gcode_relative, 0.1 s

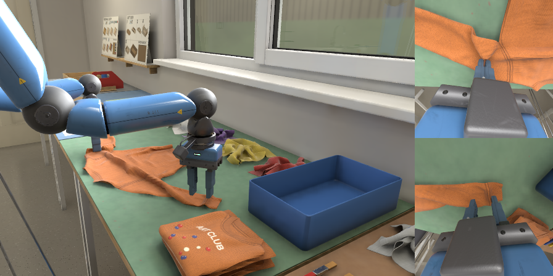R 532 -325 818, 0 0 -100, 61 -79 0, 35. L 405 184 801, 0 0 -100, -18 -98 0, 4. Base. Camera 140 -965 1209, 51 80 -32, 84 -54 0

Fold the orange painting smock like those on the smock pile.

T1 G91 G1 X-2.7 Y2.6 Z6.2 A0.0 B0.0 C-1.6 S36.8
T2 G91 G1 X0.0 Y0.0 Z0.0 A0.0 B0.0 C0.0 S1.7
